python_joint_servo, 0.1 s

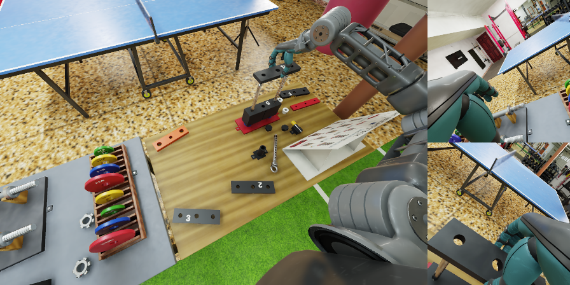R joints 106 105 -94 101 78 -66 17, 433 -645 343, 0 0 -100, 94 -34 0, 49, tips 15 13 124, 24 78 126, 5 78 126, -10 43 56. L joints -9 76 18 137 45 -62 48, 498 342 366, 39 -1 -92, -92 0 -39, 96, tips 15 12 123, 21 -106 124, 4 -106 125, -13 -107 122. Torso joints 371. Base. Head -45 60. Camera 207 -47 758, 35 -35 -87, -71 -71 0
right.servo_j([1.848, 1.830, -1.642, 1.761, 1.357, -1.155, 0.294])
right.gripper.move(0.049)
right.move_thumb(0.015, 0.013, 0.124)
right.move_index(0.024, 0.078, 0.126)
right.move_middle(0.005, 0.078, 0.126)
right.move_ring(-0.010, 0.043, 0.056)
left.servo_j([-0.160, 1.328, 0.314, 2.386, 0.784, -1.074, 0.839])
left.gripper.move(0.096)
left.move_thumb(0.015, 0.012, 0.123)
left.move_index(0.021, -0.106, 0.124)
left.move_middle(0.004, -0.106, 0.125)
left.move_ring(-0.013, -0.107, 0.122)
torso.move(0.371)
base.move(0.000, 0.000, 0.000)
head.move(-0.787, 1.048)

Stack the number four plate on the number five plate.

right.servo_j([1.846, 1.827, -1.641, 1.756, 1.357, -1.154, 0.292])
right.gripper.move(0.035)
right.move_thumb(0.019, 0.058, 0.110)
right.move_index(0.022, 0.054, 0.120)
right.move_middle(0.005, 0.055, 0.118)
right.move_ring(-0.010, 0.042, 0.056)
left.servo_j([-0.156, 1.333, 0.307, 2.385, 0.781, -1.071, 0.846])
head.move(-0.788, 1.048)
